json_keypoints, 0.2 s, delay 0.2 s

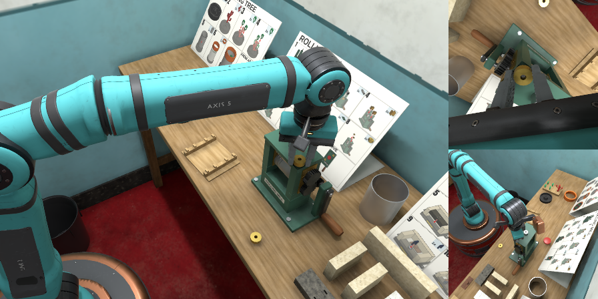R 678 -269 221, 0 0 -100, -68 74 0, 27. Camera 226 -553 800, 43 53 -73, 77 -64 0
{"arm": {"points": [678.4, -269.7, 340.6, 693.9, -286.6, 220.6, 662.3, -252.1, 220.7]}}

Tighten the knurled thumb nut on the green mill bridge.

{"arm": {"points": [678.2, -270.3, 341.2, 675.1, -279.2, 221.2, 681.6, -260.3, 221.3]}}
